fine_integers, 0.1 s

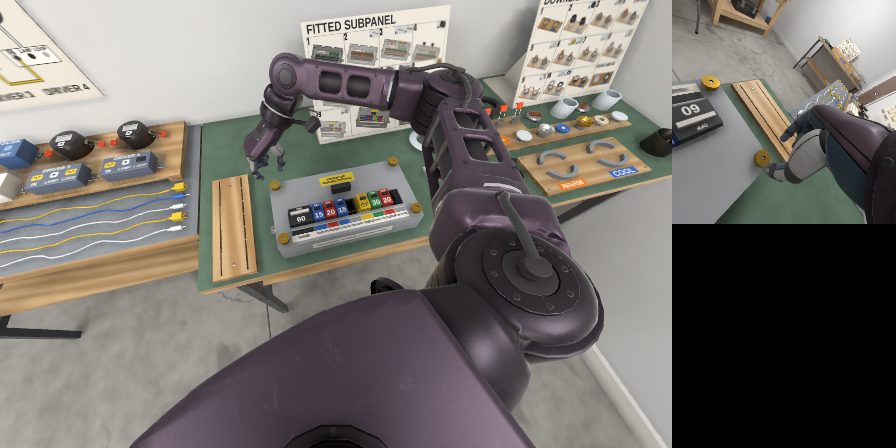R 486 -77 976, 0 0 -100, -6 100 0, 22, tips 13 16 104, 13 63 105, 5 37 62, -9 33 55, -18 33 51. Base. Camera 107 -34 1377, 41 -23 -88, -50 -87 0
48592,-7714,97581,-975,31387,71,2153,1267,1578,10421,1284,6303,10547,545,3680,6215,-869,3335,5508,-1814,3268,5056,0,0,0

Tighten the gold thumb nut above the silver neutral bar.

48545,-7719,96629,-3031,31261,-14,2151,1278,1522,10418,1296,6274,10477,524,3677,6253,-878,3342,5524,-1785,3269,5076,-5,-3,0
